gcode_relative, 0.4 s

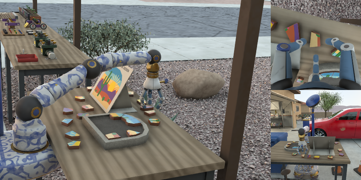R 682 95 57, 2 0 -100, -32 -95 0, 61, tips 0 -38 147, 34 19 147, -34 20 147. Base. Camera -163 -1552 709, 40 87 -30, 92 -40 6

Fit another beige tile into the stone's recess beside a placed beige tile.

G91 G1 X-1.7 Y0.5 Z-29.0 A0.3 B0.8 C0.0 S45.5
M100 (thumb) 0.0 6.6 0.0
M100 (index) -4.0 -1.8 0.0
M100 (middle) 4.4 -3.4 0.0
